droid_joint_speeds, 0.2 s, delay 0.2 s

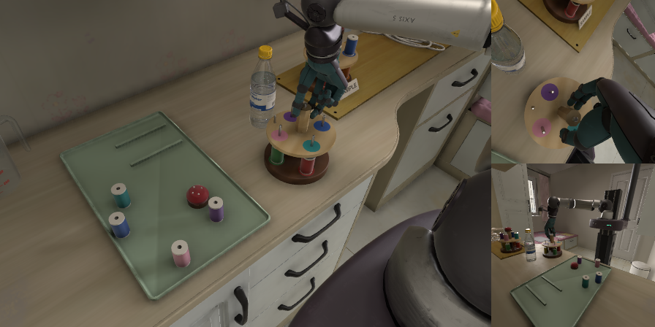R joints 78 85 85 100 83 -88 -72, 475 -226 151, -4 43 -90, 7 -90 -43, 40, tips 15 19 124, 23 74 126, 6 75 126, -10 41 66, -22 39 59. Torso joints 755. Base. Camera 80 247 613, 54 -43 -72, -61 -79 2

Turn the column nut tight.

[0.03, 0.13, 0.09, -0.09, 0.13, 0.23, -2.05, 0.73, -0.001, 0.060, 0.000, 0.000, -0.060, 0.000, 0.000, -0.060, 0.000, 0.000, 0.000, 0.000, 0.000, 0.000, 0.000, 0.011, 0.000, 0.000, 0.00]
